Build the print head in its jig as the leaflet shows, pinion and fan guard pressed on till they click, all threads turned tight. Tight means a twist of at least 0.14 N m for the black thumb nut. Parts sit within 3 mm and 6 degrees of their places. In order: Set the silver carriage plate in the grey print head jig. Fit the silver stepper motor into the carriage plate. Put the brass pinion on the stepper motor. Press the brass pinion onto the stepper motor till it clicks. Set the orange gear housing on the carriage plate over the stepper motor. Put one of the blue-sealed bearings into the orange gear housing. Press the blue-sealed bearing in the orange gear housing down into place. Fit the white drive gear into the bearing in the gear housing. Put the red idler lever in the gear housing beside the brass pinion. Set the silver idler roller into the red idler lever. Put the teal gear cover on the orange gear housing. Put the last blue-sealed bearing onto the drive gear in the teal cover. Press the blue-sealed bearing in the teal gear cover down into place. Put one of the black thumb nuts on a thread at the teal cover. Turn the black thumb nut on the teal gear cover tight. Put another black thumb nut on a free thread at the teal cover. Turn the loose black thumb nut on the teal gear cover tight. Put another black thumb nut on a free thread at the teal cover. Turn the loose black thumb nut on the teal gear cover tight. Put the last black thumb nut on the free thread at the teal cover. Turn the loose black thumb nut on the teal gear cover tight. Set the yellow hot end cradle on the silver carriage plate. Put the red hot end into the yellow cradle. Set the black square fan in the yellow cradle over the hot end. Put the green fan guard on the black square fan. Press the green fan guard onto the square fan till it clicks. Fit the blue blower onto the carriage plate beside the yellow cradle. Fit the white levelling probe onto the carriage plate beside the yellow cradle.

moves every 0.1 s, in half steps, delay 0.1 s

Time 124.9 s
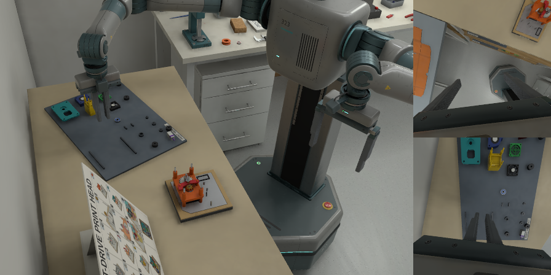C541 R420735539500600501585499553019e441665622 L593702466500600500425500567128e675654456

R366528614499488502500
R366548614499490502500
R374560608502490501500
R388564597502490501500
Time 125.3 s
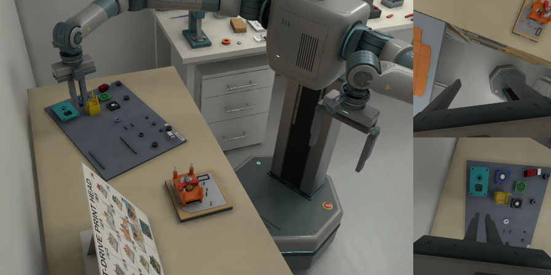C541 R397739558500600500581500559019e440668632 L592702466500600500425500567128e675654456

R413550576
R443532550
R471516524501498503500
R489504510
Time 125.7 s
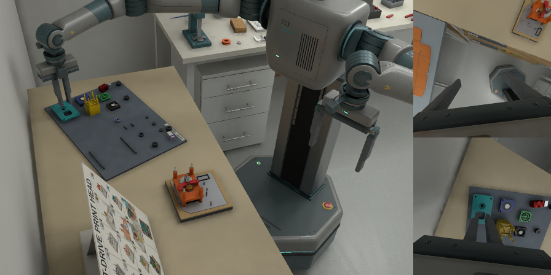C541 R380749573501600500578499562019e440674633 L592702466500600500425500567128e675654456

hold
hold
hold
hold
hold
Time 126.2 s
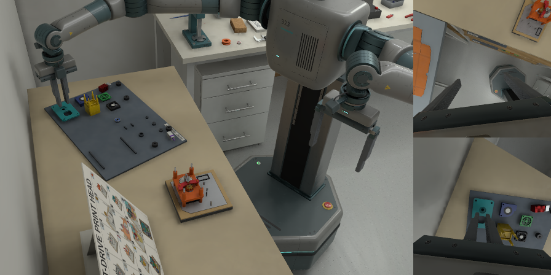C541 R379749574500600501578500563019e440674633 L592702466500600500425500567128e674654456

R504498498
hold
hold
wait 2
R503498499500500500540
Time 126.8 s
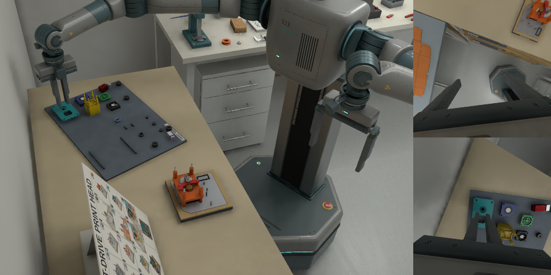C541 R379749573500600501578500563019e440674633 L592702466500600500425500567128e674654456

R503500499500500500540
R504508500500500500540
R504516500500498500521e501504491
R503526502
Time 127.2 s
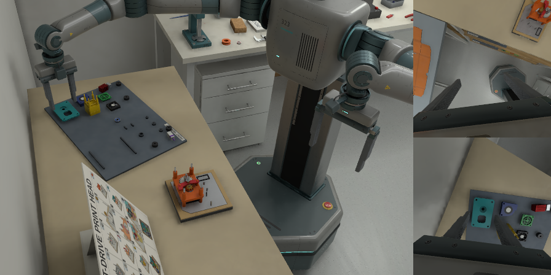C541 R379750573500600501578499563073e440674632 L592702466500600500425500567128e674654456

R503532502
R503532502
R503528499
R503516499
